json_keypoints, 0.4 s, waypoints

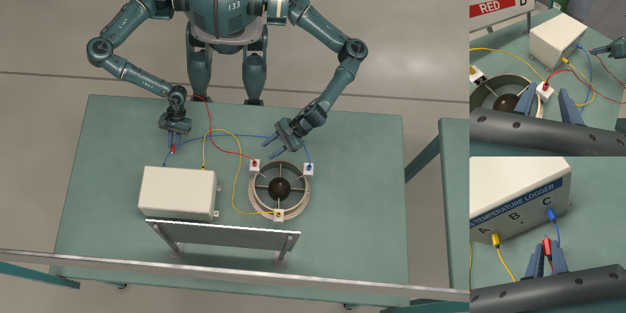R 537 -137 93, 62 -10 -78, -19 -98 -3, 14. L 565 220 203, 39 -68 -62, -87 -50 0, 40. Base. Camera 1149 202 1691, -35 -6 -94, -10 99 -3
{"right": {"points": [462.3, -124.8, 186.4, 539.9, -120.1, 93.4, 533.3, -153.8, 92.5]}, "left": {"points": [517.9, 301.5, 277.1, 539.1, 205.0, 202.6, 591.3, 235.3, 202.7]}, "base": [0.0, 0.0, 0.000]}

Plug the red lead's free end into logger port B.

{"right": {"points": [481.1, -101.3, 156.8, 557.3, -89.0, 64.3, 557.0, -109.4, 63.6]}, "left": {"points": [518.0, 301.2, 276.4, 539.1, 204.7, 201.9, 591.4, 234.9, 202.0]}, "base": [-0.1, 0.0, 0.000]}
